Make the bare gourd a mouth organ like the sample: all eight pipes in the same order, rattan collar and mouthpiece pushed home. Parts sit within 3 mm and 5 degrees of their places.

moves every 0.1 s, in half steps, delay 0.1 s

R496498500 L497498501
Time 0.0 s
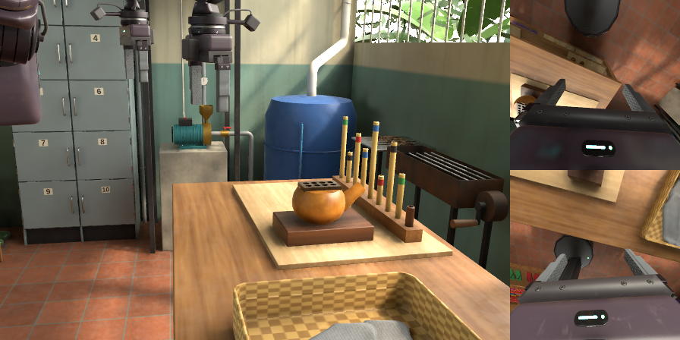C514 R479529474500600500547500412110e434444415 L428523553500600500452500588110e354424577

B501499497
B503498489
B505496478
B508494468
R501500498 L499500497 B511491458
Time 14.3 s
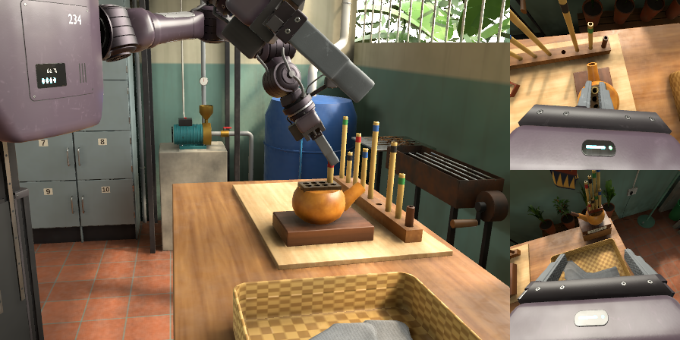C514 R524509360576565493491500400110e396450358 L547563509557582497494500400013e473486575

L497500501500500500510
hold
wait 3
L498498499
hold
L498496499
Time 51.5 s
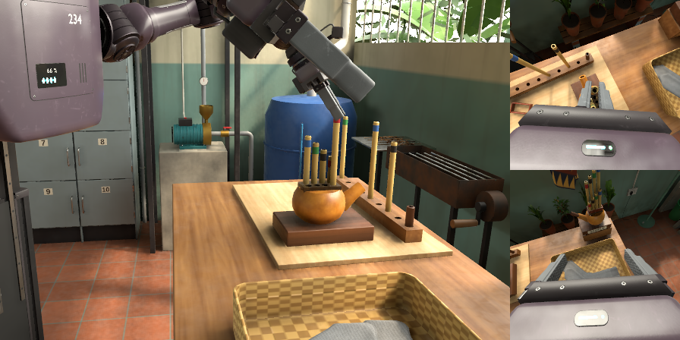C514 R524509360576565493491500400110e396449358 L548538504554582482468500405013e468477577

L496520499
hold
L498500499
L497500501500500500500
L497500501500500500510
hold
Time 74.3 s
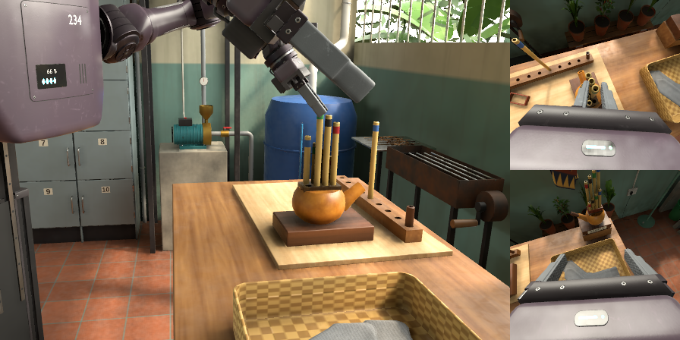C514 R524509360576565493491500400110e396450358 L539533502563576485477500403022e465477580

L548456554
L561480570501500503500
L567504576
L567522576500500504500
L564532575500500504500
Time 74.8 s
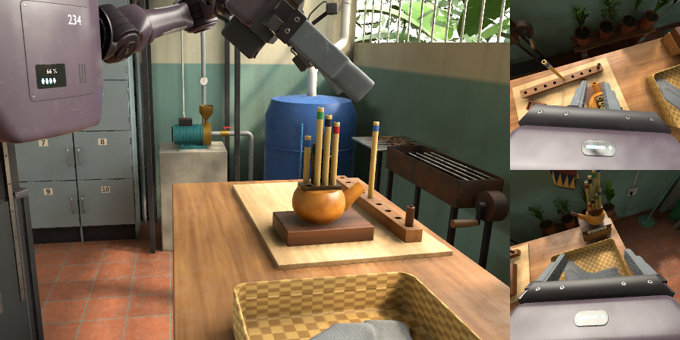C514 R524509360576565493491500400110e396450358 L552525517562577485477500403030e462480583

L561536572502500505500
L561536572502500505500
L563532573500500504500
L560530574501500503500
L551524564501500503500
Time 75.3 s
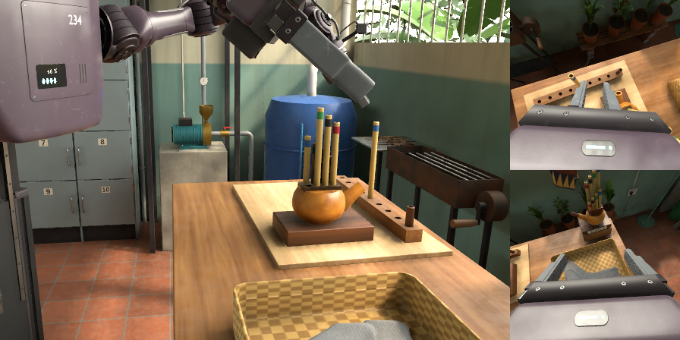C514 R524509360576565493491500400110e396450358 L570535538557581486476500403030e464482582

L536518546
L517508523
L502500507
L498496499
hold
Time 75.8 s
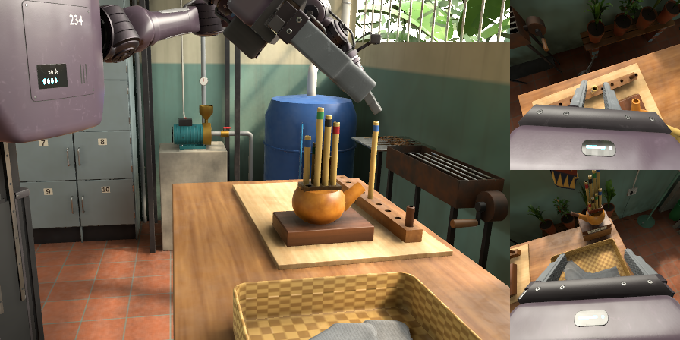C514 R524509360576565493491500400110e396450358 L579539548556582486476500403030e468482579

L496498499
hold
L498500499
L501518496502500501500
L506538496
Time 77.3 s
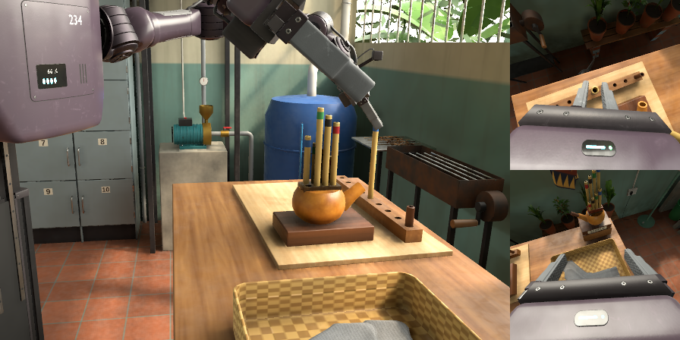C514 R524509360576565493491500400110e396450358 L581549548556582487477500403016e470484577

hold
hold
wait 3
L497496497
hold
hold
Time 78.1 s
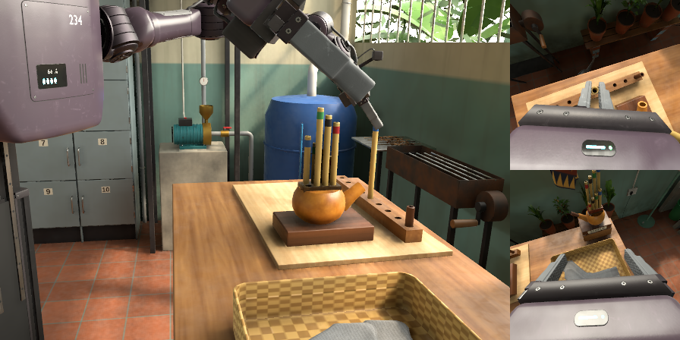C514 R524509360576565493491500400110e396450358 L581549548556582487477500403013e470484577

hold
L496480499
L494462498
L495450496
L491448490
L478444466
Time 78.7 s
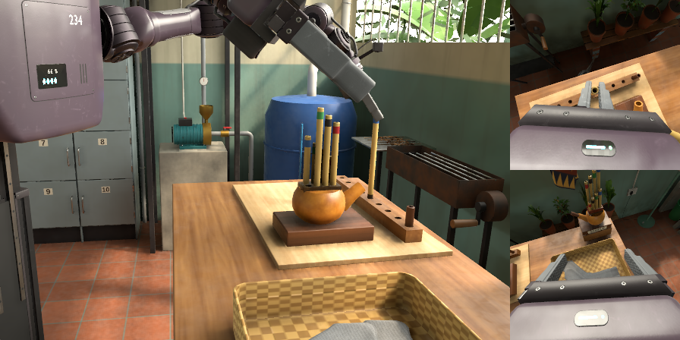C514 R524509360576565493491500400110e396450358 L581543547556582487477500403013e470483578

L466442442
L458444429
L455446421
L452450418
L452454418500498500500
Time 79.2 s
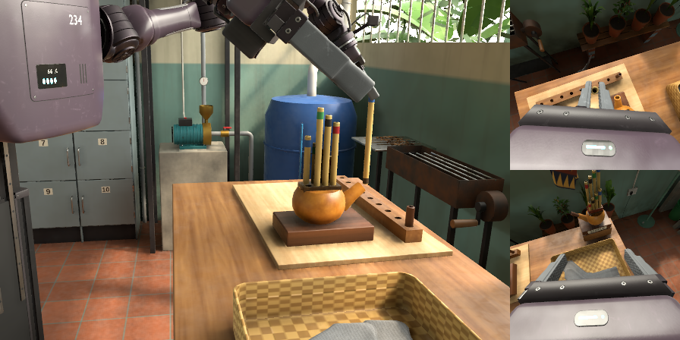C514 R524509360576565493491500400110e396450358 L572528532556582487477500403012e469479577

L452458418500496500500e516468474
L452460418499494502500e518462468
L450464417499496502500e520464465
L445468418500496500500e518464462
L440472420500496500500e510452461
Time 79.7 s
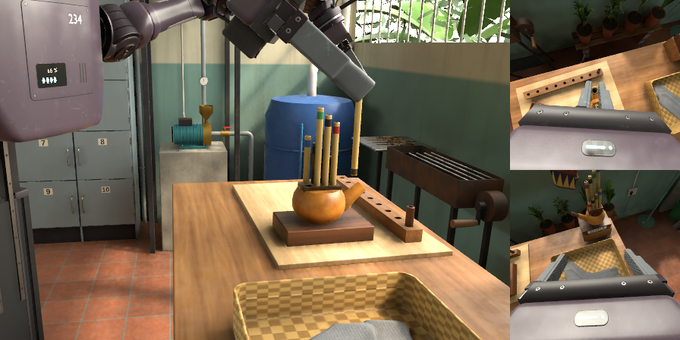C514 R524509360576565493491500400110e396450358 L560517509556582489480500402012e472471571

L433476428500496500500e499442461
L419486448500496500500e488448476
L410498473500496500500e481466495
L419512504e480494518
L440524529499498502500e481518533
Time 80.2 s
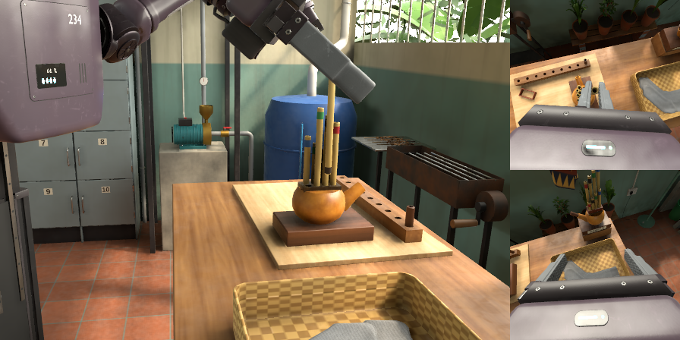C514 R524509360576565493491500400110e396450358 L540512493557581492485501401012e470459566

L475528540
L504526540
L510516525
L504504508
hold
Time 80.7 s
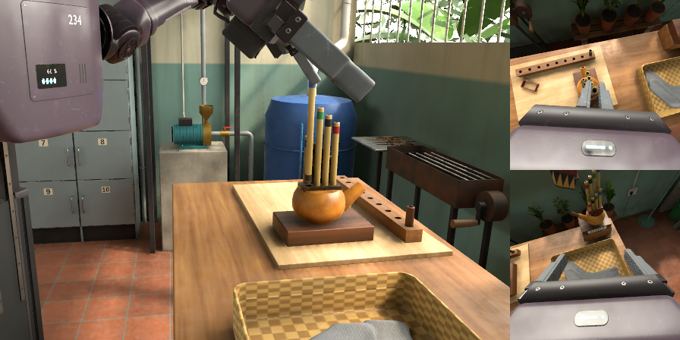C514 R524509360576565493491500400110e396450358 L534519501557582492485500401012e466465574

hold
hold
hold
hold
hold
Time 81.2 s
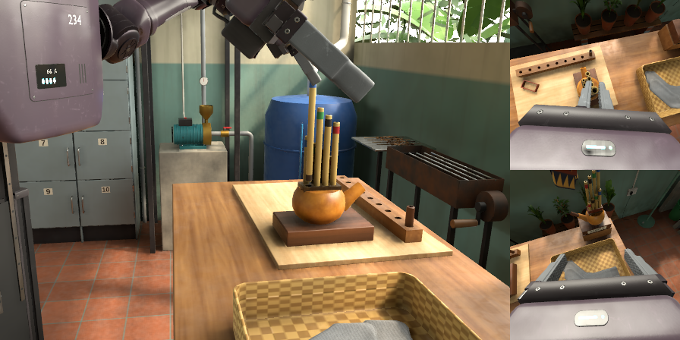C514 R524509360576565493491500400110e396450358 L534518501557582492485500401012e466465574

L497500501
L499500504
hold
hold
hold
L496506499
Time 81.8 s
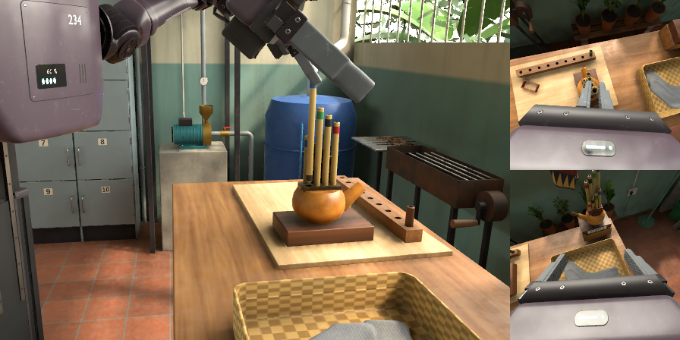C514 R524509360576565493491500400110e396450358 L534519501557582492485500401012e466465574

L496512500
L497516501
L497518501
L497526501
L497532501
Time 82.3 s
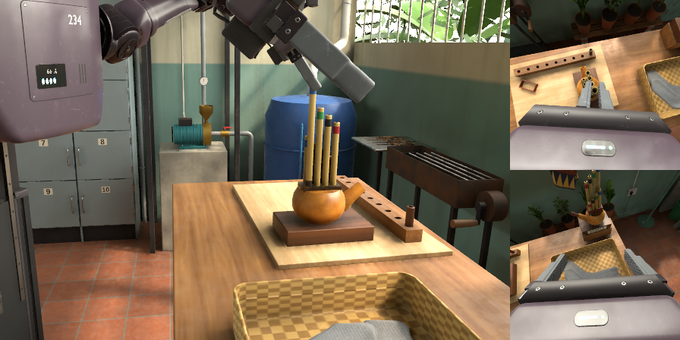C514 R524509360576565493491500400110e396450358 L534522501557582492485500401012e466467574

L497536501
L497534501
L497522501
hold
hold
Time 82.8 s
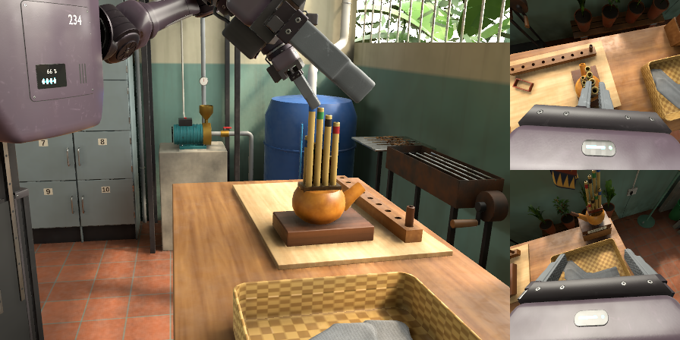C514 R524509360576565493491500400110e396450358 L534531501557582492485500401012e468470575

L496500500500500500510
hold
hold
hold
hold
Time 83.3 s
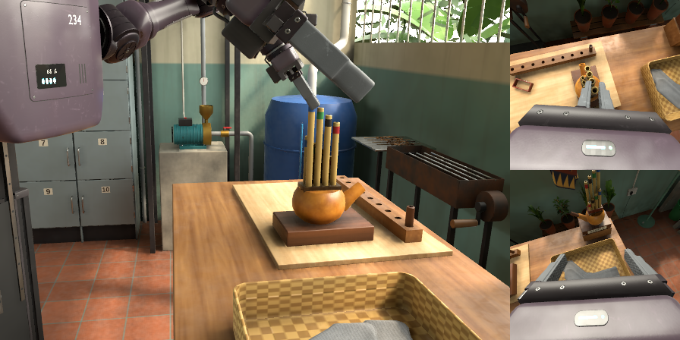C514 R524509360576565493491500400110e396450358 L534531501557582492485500401020e467470575

hold
hold
hold
hold
hold
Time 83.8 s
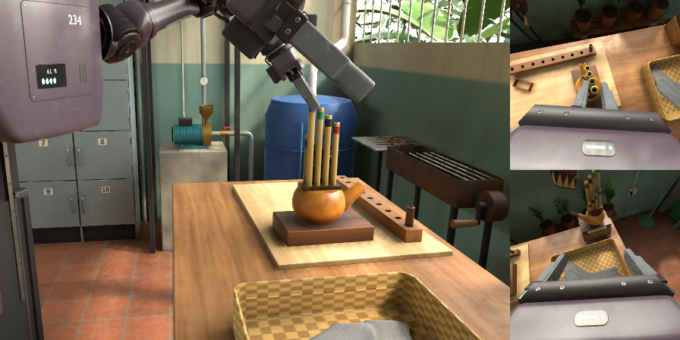C514 R524509360576565493491500400110e396450358 L534531501557582492485500401022e468470575

hold
hold
hold
hold
hold
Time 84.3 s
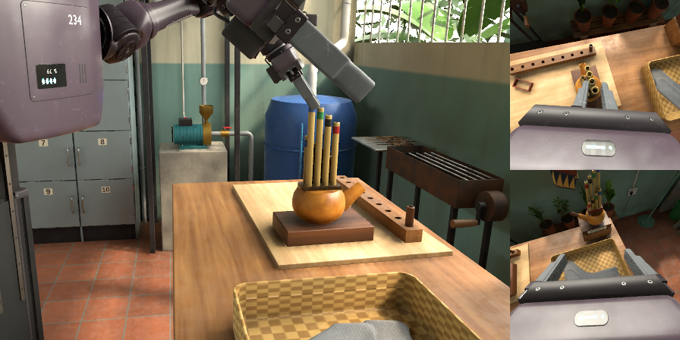C514 R524509360576565493491500400110e396450358 L534531501557582492485500401022e468470575

hold
hold
hold
hold
hold
L499472504e497486497
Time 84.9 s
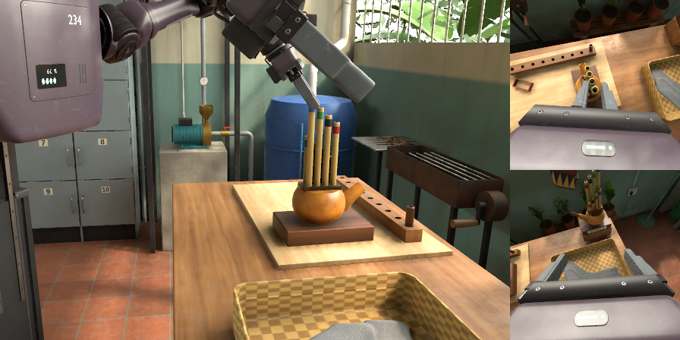C514 R524509360576565493491500400110e396450358 L534531501557582492485500401022e468470575

L500448511500500500540e491484501
L508448537500500500540e481502516
L516464566500500500540e473526533
L520488584500500500540e469548542
L521514593500500500540e467562543
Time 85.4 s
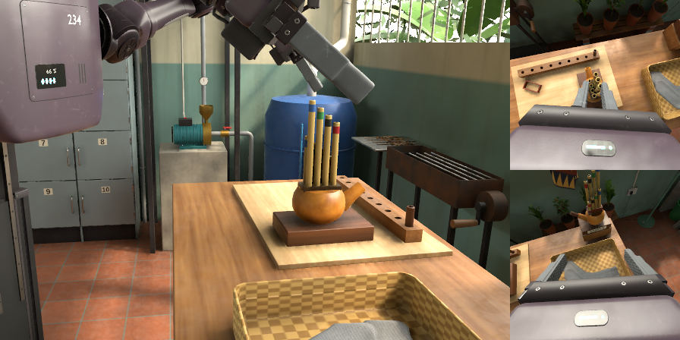C514 R523509360576565493491500400110e396450358 L536522509557582492485500401022e463471579

L518540590500500500540
L513558580500500500540
L510568570501500498538
L510572564
L509574561500508496500e454558521
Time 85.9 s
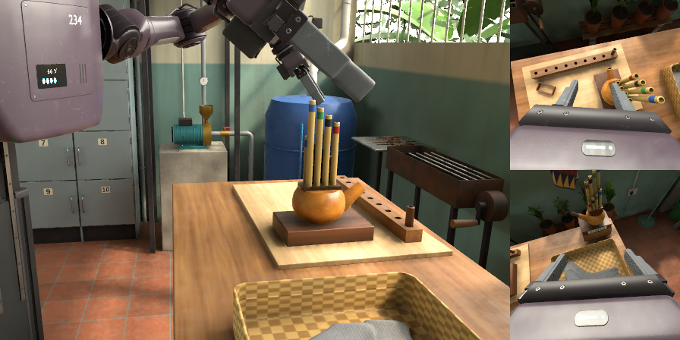C514 R524509360576565493491500400110e396450358 L541534532557582491485500401063e452491590

L509574561498516493500
L510572566498518493500
L512568564497520490500
L512566566499520491500
L513564569498516493500
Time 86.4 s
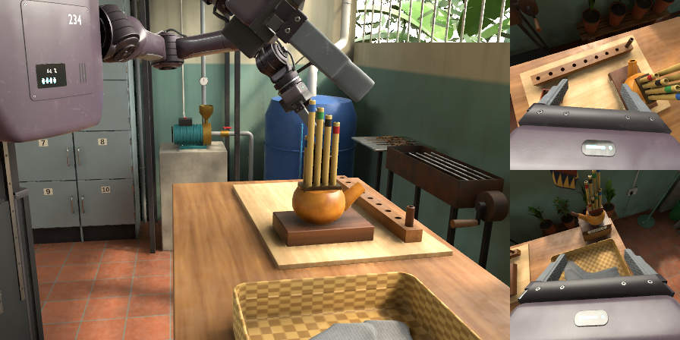C514 R524509360576565493491500400110e396450358 L545554550559579482472499404101e437506594

L515564570500510496500e489508500
L512566571e502494501
L510566570e512474502
L510568570e525462501
L511566568e537462497
